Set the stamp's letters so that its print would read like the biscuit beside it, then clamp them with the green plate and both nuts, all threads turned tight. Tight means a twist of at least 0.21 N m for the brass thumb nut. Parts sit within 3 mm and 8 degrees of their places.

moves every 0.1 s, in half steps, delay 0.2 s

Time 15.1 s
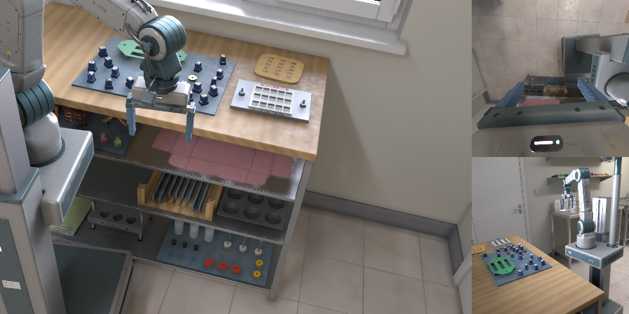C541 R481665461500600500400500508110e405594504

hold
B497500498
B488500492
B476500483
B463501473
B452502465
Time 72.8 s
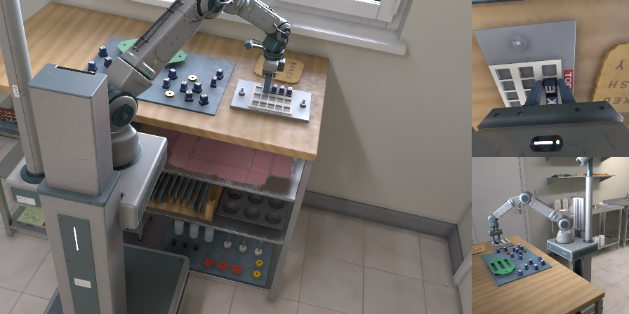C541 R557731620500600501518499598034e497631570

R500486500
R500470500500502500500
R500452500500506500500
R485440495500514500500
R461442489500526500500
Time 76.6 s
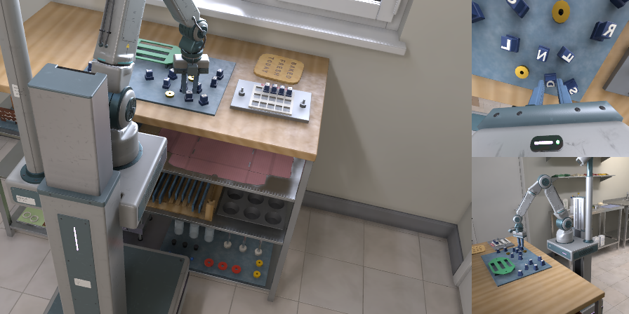C541 R490728600500600500598500518025e455602556

hold
R500504500
hold
R500502500500500500475
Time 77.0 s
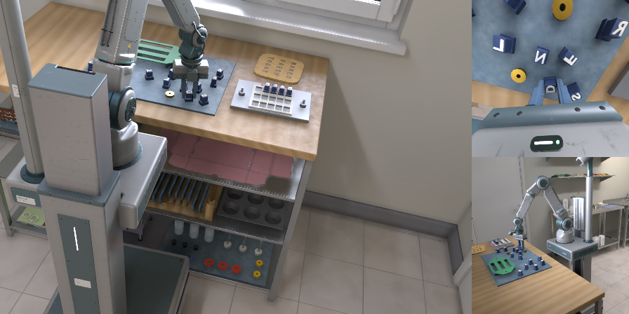C541 R490733600500600500598500518025e456604559

hold
hold
hold
R500496500
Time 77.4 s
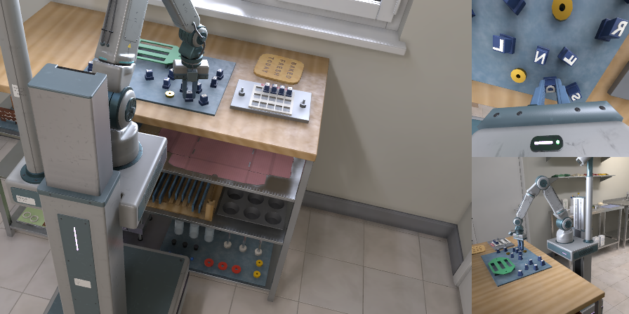C541 R490733600500600500598500518020e456604559

R500486500
R500468500
R500446500
R506434502500492500500
R517432506499478502500
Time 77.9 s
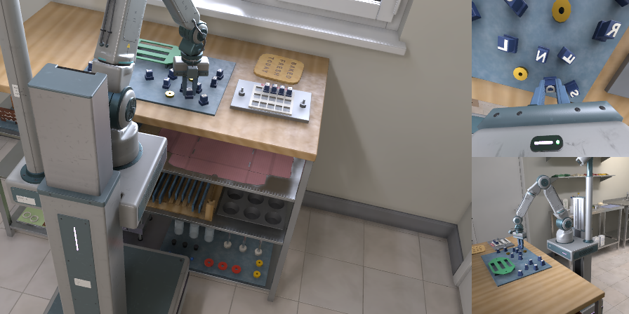C541 R490730600500600500598500518020e455603557

R535446514499466504500
R556470521499462504500
R568490524499460504500
R574498526499462504500
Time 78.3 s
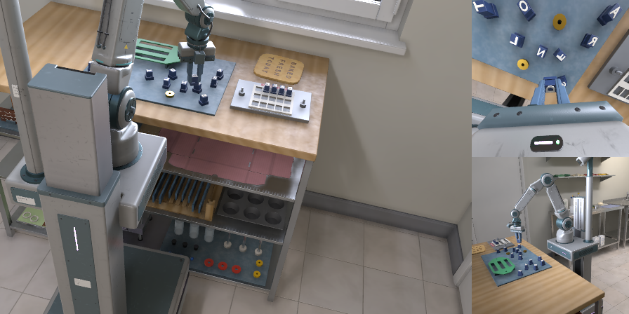C541 R494717601499600500595501531020e454599550

R574500526499462504500e551524529
R574500526501462504500e554526528
R574500526501460504500
R572500526501460504500
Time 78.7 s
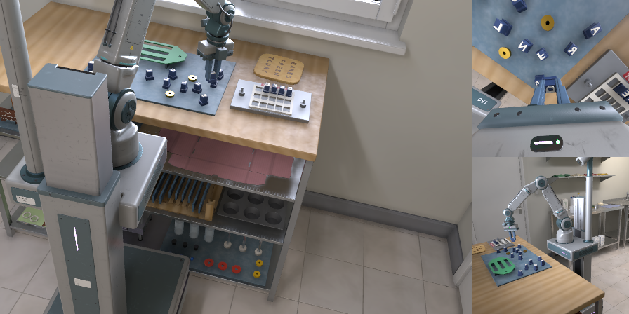C541 R508715606496600498583504556020e462604556

R572502526501462504500
R574502526501462504500
R574504526503462505500
R574506526503460505500
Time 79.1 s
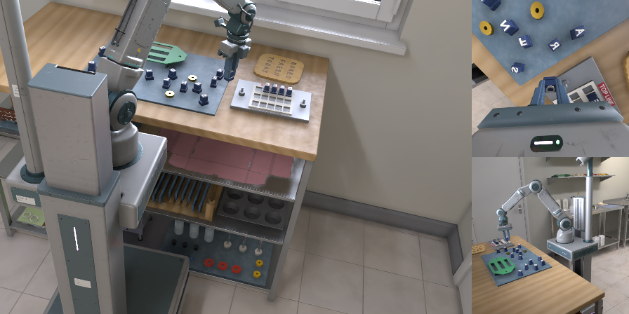C541 R525716612493600496562507578020e473610562

R572510526503462505500
R570512525501462504500
R564514523503466505500
R555514518503470503500
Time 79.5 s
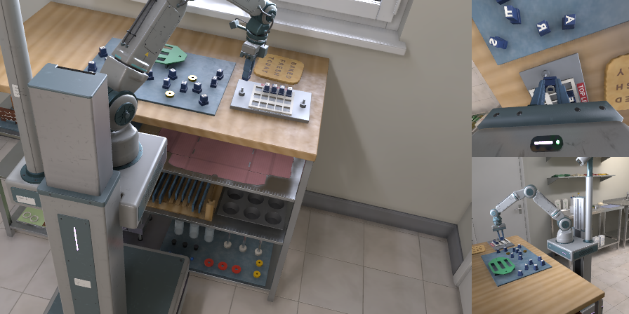C541 R539717617491599495538508592020e484619567

R542512514501478503500
R526508511500484500500
R513504506500492500500
hold
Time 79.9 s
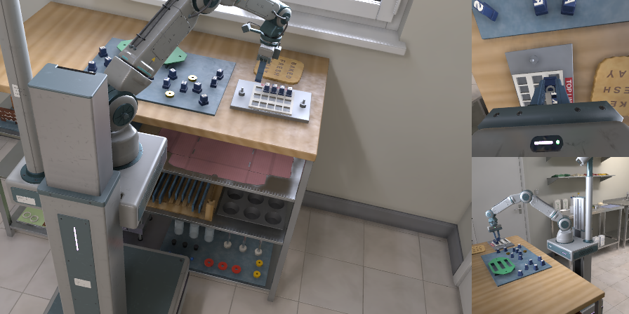C541 R550720621489599494519508598020e494628570

R500498500
hold
R500500500
R500502500
R500508500
R500516500
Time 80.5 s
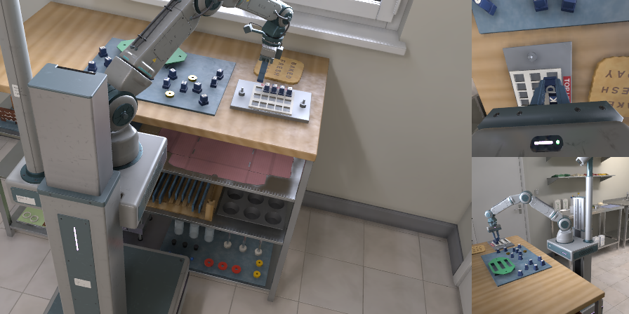C541 R551720621489599494517508598020e495630571

R497526501
R497530501502500501500
R497530501
R500522500
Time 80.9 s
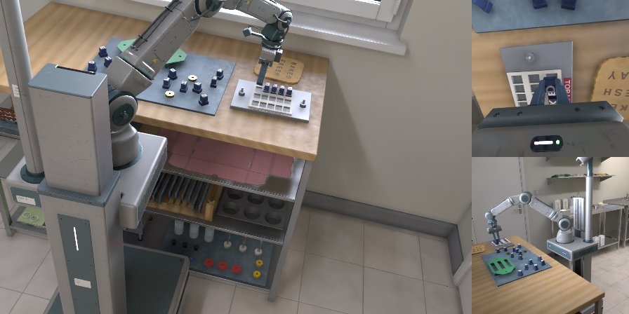C541 R551724621489599494517508598020e496631571

R500518500
R500510500
R504506501
R504502501501500496500
